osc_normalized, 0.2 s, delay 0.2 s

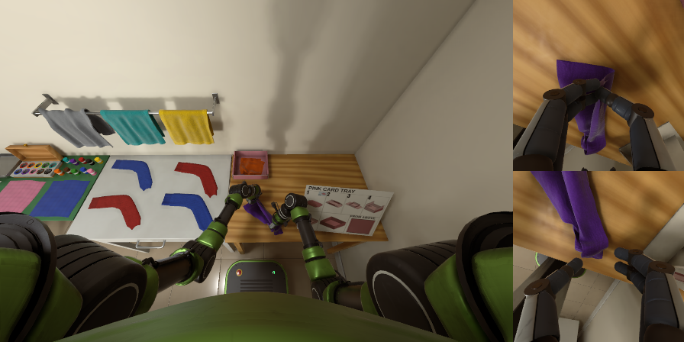R 359 -124 91, 3 -6 -100, 50 -86 6, 46, tips 0 -32 146, 12 31 147, -12 31 147. L 510 9 63, 5 -7 -100, 59 -80 8, 0, tips 0 4 141, 12 -6 144, -12 -7 144. Base. Head 0 57. Camera 103 -1 1020, 54 0 -84, 0 -100 0

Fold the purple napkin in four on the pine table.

[-0.018, -0.024, -0.006, 0.004, 0.001, 0.008, 0.28, 0.000, 0.000, 0.000, 0.000, 0.000, 0.000, 0.000, 0.000, 0.000, 0.033, -0.006, 0.020, 0.020, 0.012, 0.004, 1.00, 0.000, 0.000, 0.000, 0.000, 0.000, 0.000, 0.000, 0.000, 0.000, 0.000, 0.000, 0.000, 0.000, 0.000]
